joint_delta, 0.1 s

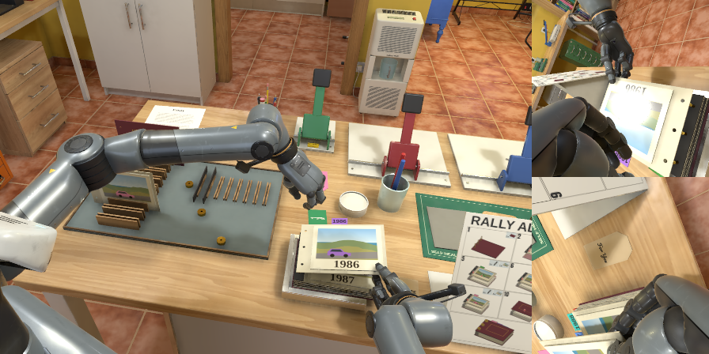R joints 20 90 -31 118 88 -29 162, 619 -293 128, 71 70 -8, 8 -18 -98, 0, tips 16 39 123, 24 54 125, 6 54 124, -13 42 57. L joints 90 34 -67 77 98 -62 -42, 659 -72 208, 34 8 -94, 9 99 12, 13, tips 16 -32 123, 25 -62 125, 6 -61 125, -13 -40 67. Torso joints 555. Base. Camera 12 -329 870, 66 37 -65, 50 -86 3

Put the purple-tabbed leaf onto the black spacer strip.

R500493495499488501509500t505531484i499482492m500486493r500499500 L500500500500500500500501t500500500i501500500m500500500r500500499 B500500500
